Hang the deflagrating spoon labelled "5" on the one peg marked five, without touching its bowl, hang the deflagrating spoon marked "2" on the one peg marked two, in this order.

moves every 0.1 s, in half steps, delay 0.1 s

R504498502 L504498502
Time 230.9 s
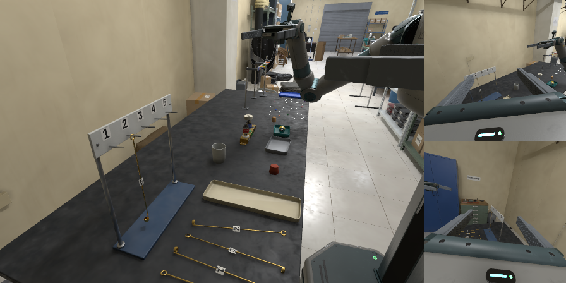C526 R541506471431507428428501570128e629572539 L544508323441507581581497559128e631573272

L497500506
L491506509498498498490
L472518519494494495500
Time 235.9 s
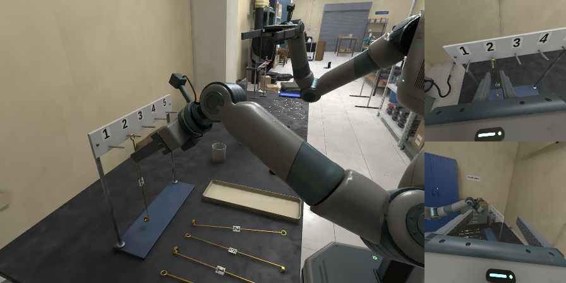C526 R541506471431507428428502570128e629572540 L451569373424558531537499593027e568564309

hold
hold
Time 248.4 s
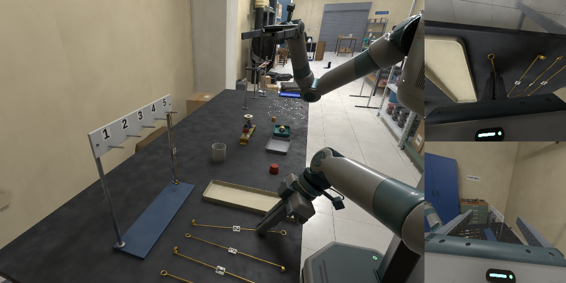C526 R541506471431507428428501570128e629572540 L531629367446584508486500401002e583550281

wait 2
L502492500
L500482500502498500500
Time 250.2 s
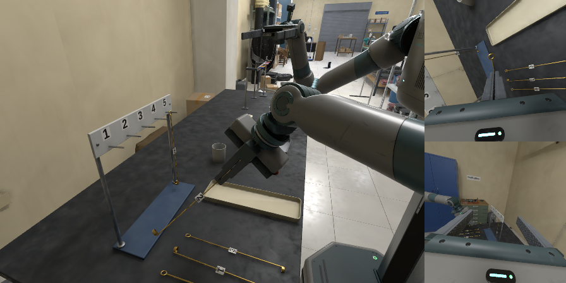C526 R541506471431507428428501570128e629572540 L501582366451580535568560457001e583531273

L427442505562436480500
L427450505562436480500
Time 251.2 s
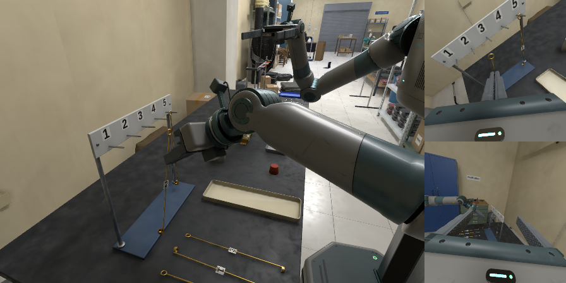C526 R541506471431507428428501570128e629572540 L470570368433559545567522571001e578541280

L457508504537460488500
L472504503525472492500
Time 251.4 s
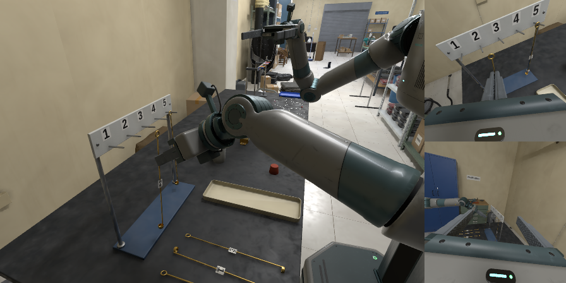C526 R541506471431507428428501570128e629572540 L465571368429556543556508582001e577546284

L486500501514484497500
hold
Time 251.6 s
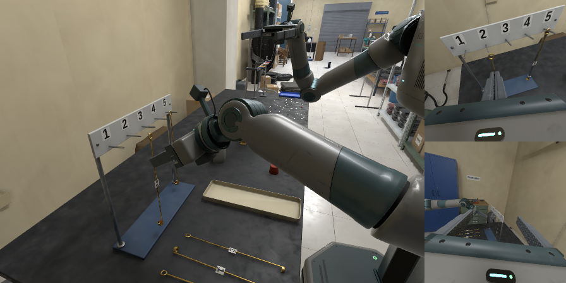C526 R541506471431507428428501570128e629572540 L462571369427555541550501587001e576549286

L500498500
hold
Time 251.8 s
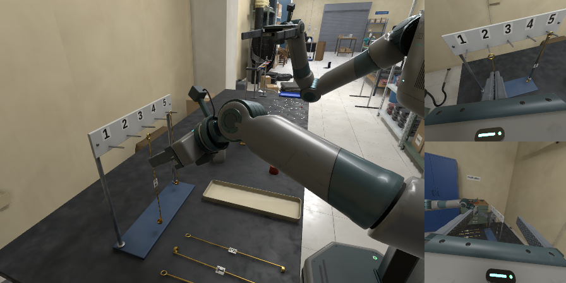C526 R541506471431507428428501570128e629572540 L462571369426554541548499588001e576550287

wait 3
L500498502
L496498504
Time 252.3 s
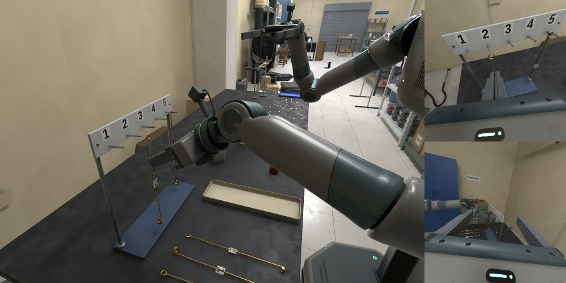C526 R541506471431507428428501570128e629572540 L462571369426554541548499588001e576550287

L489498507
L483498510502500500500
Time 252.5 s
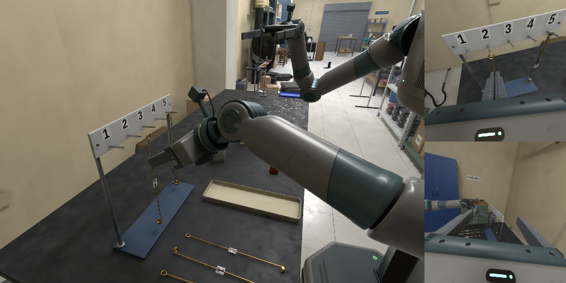C526 R541506471431507428428501570128e629572540 L461572369426554541548500588001e576550288

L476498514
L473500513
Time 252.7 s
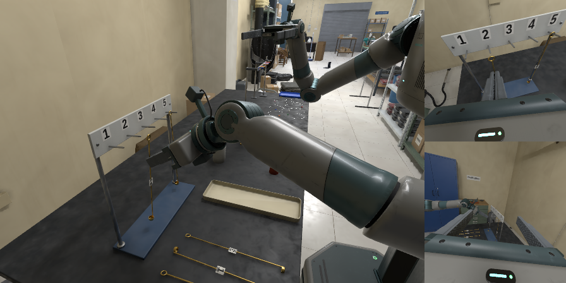C526 R541506471431507428428501570128e629572540 L460572369426554541548499588001e575551289

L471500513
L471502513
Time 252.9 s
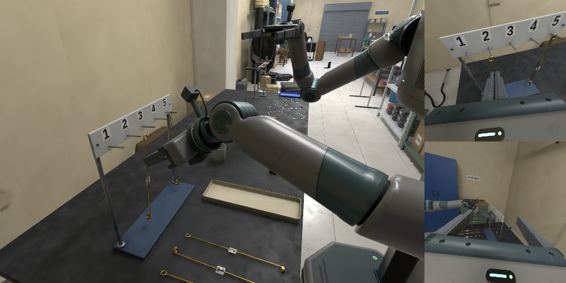C526 R541506471431507428428501570128e629572540 L457572370426553542548499587001e573551291

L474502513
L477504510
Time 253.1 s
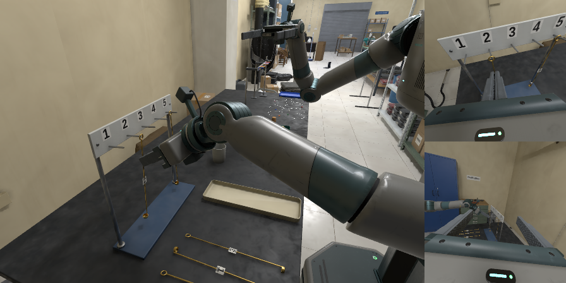C526 R541506471431507428428501570128e629572540 L455572371426553542548499587001e572551293

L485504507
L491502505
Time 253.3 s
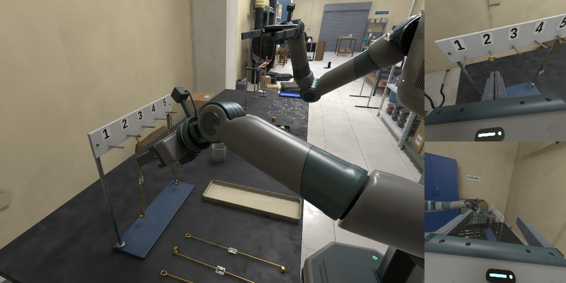C526 R541506471431507428428501570128e629572540 L452573372426553542548499588001e570552295

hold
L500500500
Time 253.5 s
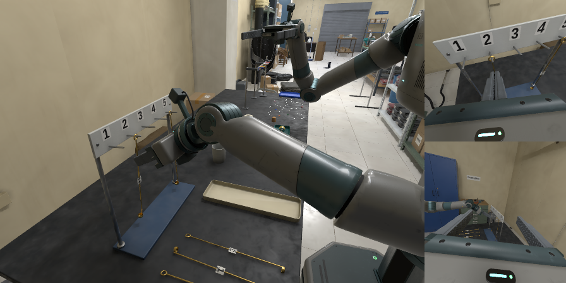C526 R541506471431507428428501570128e629572540 L451573373426553542548499587001e570552296

hold
hold
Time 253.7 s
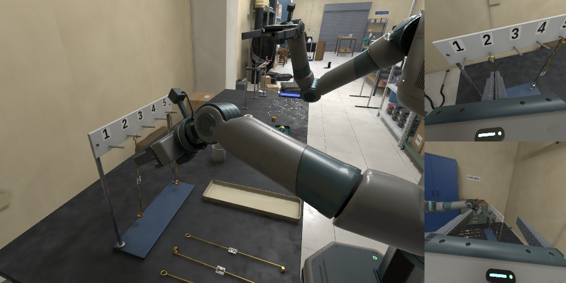C526 R541506471431507428428501570128e629572540 L451573373426553542548499588001e570552296

L502500500498498498500
L502498500496498496500
L502498500495500493500
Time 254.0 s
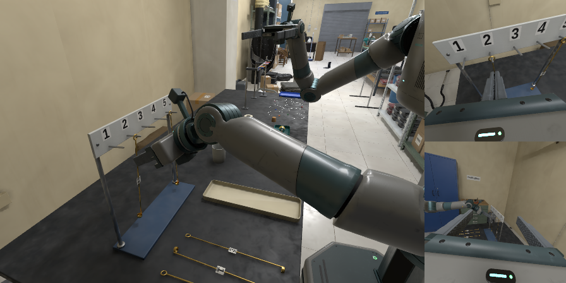C526 R541506471431507428428501570128e629572540 L451573373426553541548499588002e570552296

L502498500493500489500
L502498500493500487500
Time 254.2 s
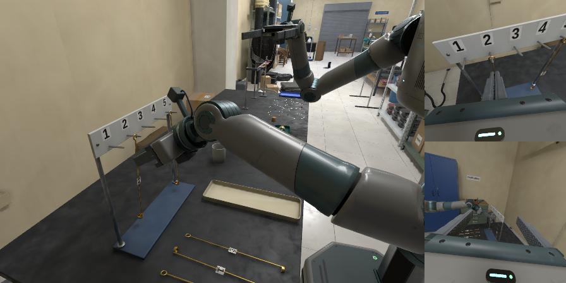C526 R541506471431507428428501570128e629572540 L451573373427555540548499588002e569551297

L502500500493500487500
L502500500495500489500
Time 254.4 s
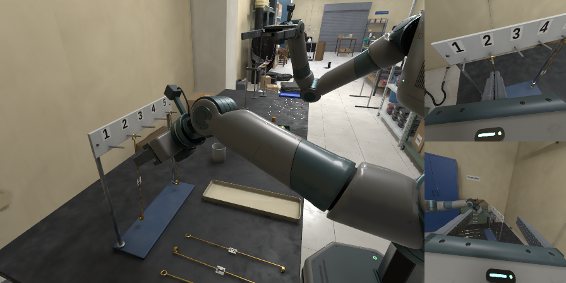C526 R541506471431507428428501570128e629572540 L451573373429558539548499588002e567550298

L502500500495500491500
hold
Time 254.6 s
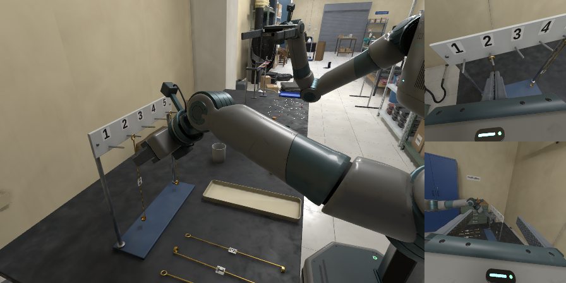C526 R541506471431507428428501570128e629572540 L451573373431561538548499588002e566549299

L502500500
hold
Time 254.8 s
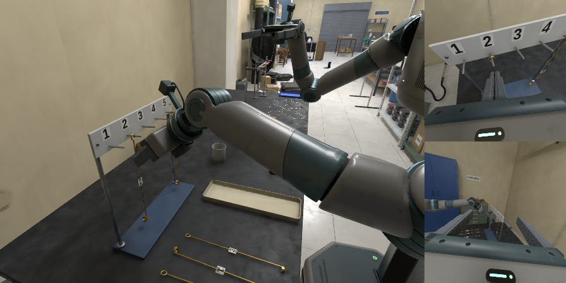C526 R541506471431507428428501570128e629572540 L451573373432563537548499588002e565548299

hold
L502500498500500500522
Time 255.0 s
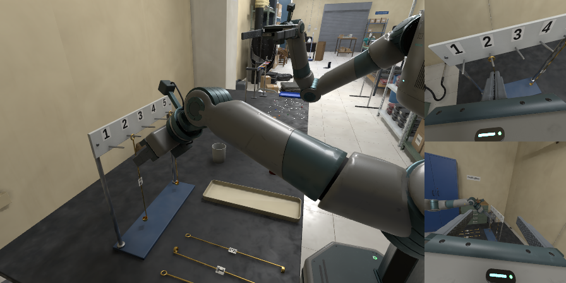C526 R541506471431507428428501570128e629572540 L451573373432563537548499588001e565548299

hold
L502498500
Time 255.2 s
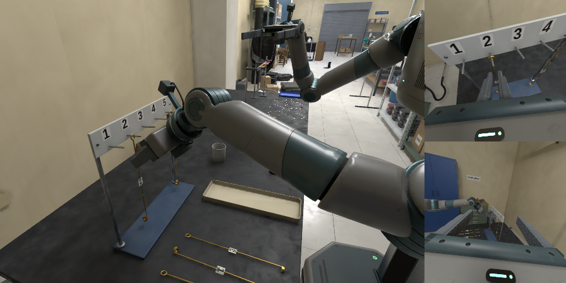C526 R541506471431507428428501570128e629572540 L451574373432564537548499588024e565548299

hold
L504496500
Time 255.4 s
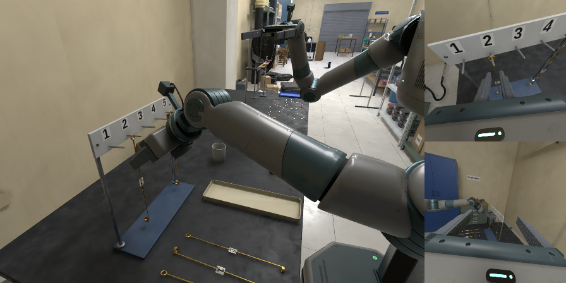C526 R541506471431507428428502570128e629572540 L451574373432563537548499588023e565548299

L506496499
L513498495
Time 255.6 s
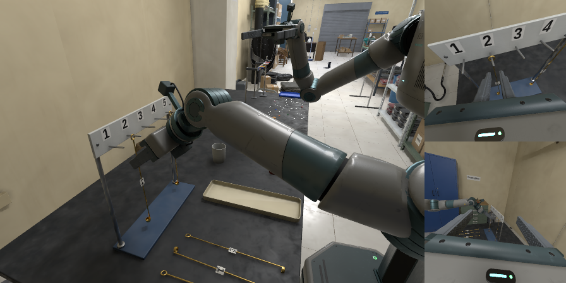C526 R541506471431507428428501570128e629572540 L451574373432563537548499588023e565548299

L521498490
L532498483
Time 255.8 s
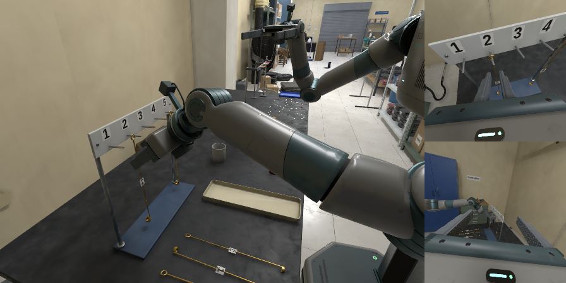C526 R541506471431507428428501570128e629572540 L452574372432563537548499588023e566548299

L547496475
L562492466
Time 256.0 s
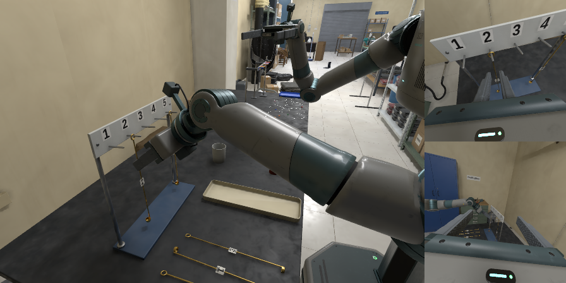C526 R541506471431507428428501570128e629572540 L454574371432563537548499588023e567548297

L577490460
L587488455
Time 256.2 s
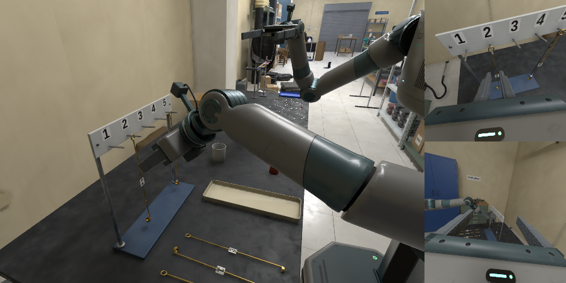C526 R541506471431507428428501570128e629572540 L459573368432563537548499588023e570548293

L585488454e556472427
L579488458
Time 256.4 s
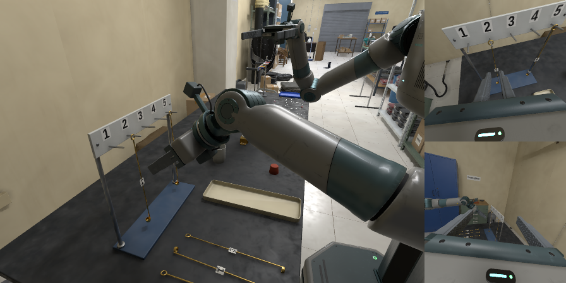C526 R541506471431507428428501570128e629572540 L466572364432563537547499588023e575547287

L560490468
L542492480
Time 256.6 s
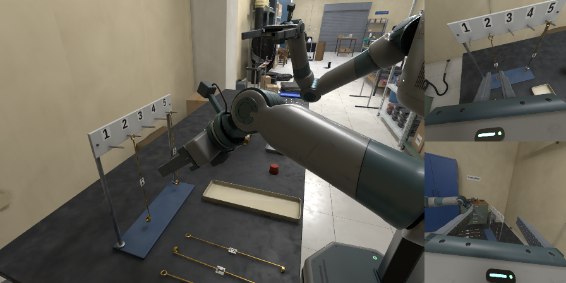C526 R541505471431507428428501570128e629572540 L472572361432563537547499588023e580544281

L525496491
hold
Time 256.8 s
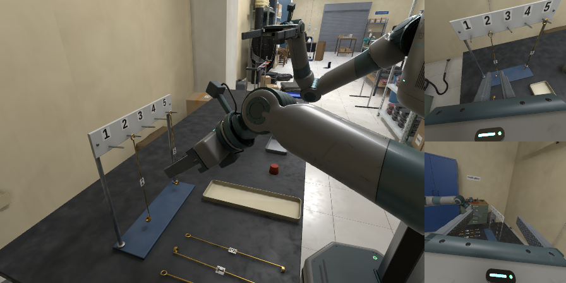C526 R541506471431507428428501570128e629572540 L475571359432563537548499588023e583542277

hold
hold
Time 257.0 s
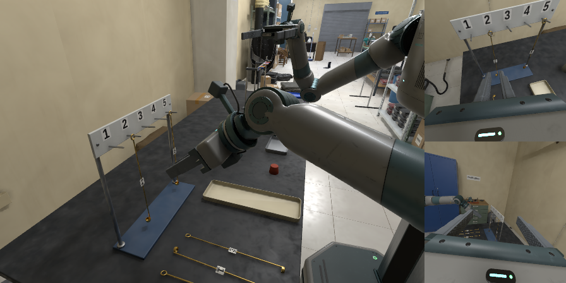C526 R541506471431507428428501570128e629572540 L476571359432563537548499588023e584542276

hold
hold
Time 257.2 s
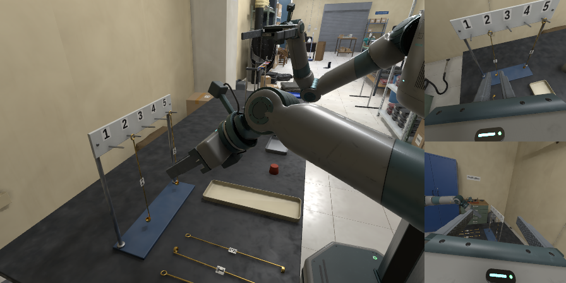C526 R541506471431507428428501570128e629572540 L476571359432563537548499588023e584542276

hold
hold
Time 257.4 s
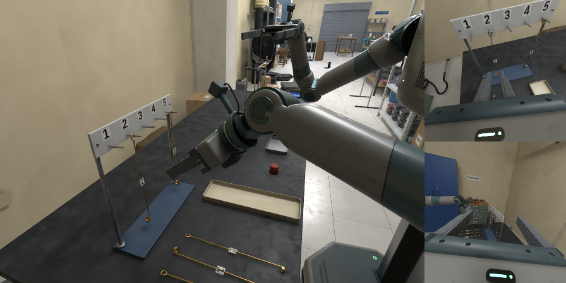C526 R541506471431507428428501570128e629572540 L476571358432563537548499588023e584542276

hold
hold
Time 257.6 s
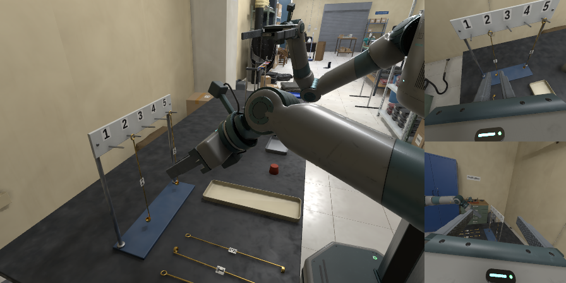C526 R541506471431507428428501570128e629572540 L476571358432563537548499588023e584542276

done
